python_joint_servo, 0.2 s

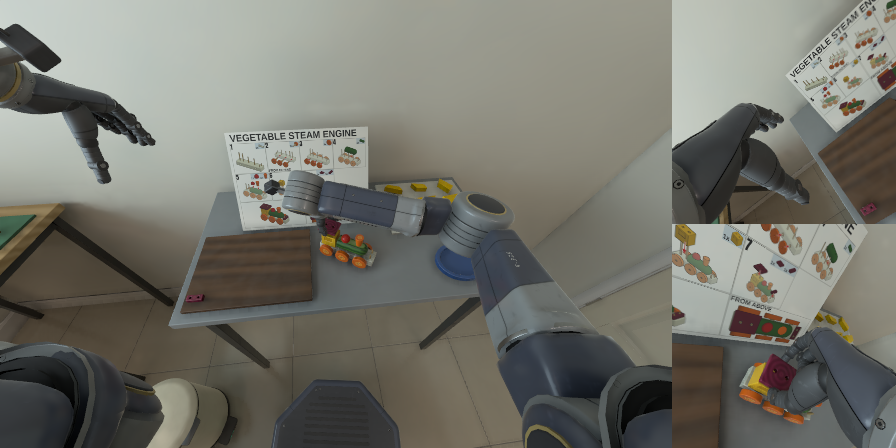R joints 0 80 -83 81 42 -103 96, 520 35 107, -1 -3 -100, 92 -39 0, 26, tips 16 19 124, 16 74 125, 6 45 62, -10 43 56, -22 42 51. L joints 73 95 -43 91 84 -102 16, 451 387 358, 0 0 -100, -100 0 0, 96, tips 15 12 123, 21 -106 124, 4 -106 125, -13 -107 122, -28 -104 102. Torso joints 578. Base. Camera 112 5 577, 66 2 -75, 3 -100 0
right.servo_j([-0.008, 1.395, -1.445, 1.405, 0.732, -1.802, 1.681])
right.gripper.move(0.026)
right.move_thumb(0.016, 0.019, 0.124)
right.move_index(0.016, 0.074, 0.125)
right.move_middle(0.006, 0.045, 0.062)
right.move_ring(-0.010, 0.043, 0.056)
right.move_little(-0.022, 0.042, 0.051)
left.servo_j([1.282, 1.659, -0.749, 1.593, 1.473, -1.775, 0.286])
left.gripper.move(0.096)
left.move_thumb(0.015, 0.012, 0.123)
left.move_index(0.021, -0.106, 0.124)
left.move_middle(0.004, -0.106, 0.125)
left.move_ring(-0.013, -0.107, 0.122)
left.move_little(-0.028, -0.104, 0.102)
torso.move(0.578)
base.move(0.000, 0.000, 0.000)

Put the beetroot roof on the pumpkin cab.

right.servo_j([-0.008, 1.386, -1.452, 1.402, 0.730, -1.797, 1.670])
right.gripper.move(0.011)
right.move_thumb(0.018, 0.039, 0.120)
right.move_index(0.017, 0.053, 0.120)
right.move_little(-0.022, 0.042, 0.050)
